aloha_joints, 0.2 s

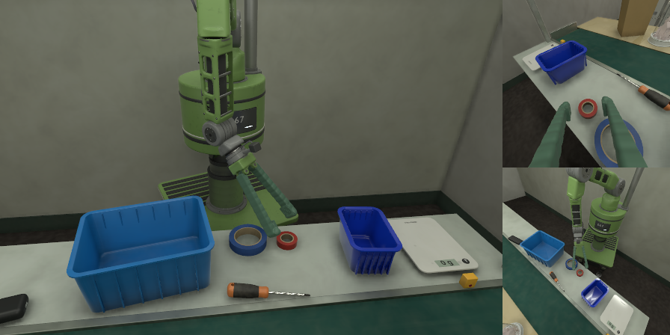R joints 26 63 124 129 46 -7, 601 -59 822, 58 34 -74, 50 -87 0, 84. Torso joints 105. Camera 1222 -483 1407, -78 40 -48, 46 89 1
[0.450, 1.097, 2.160, 2.259, 0.806, -0.128, 0.60, 0.105]

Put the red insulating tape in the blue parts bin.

[0.439, 1.128, 2.127, 2.267, 0.805, -0.124, 0.60, 0.105]
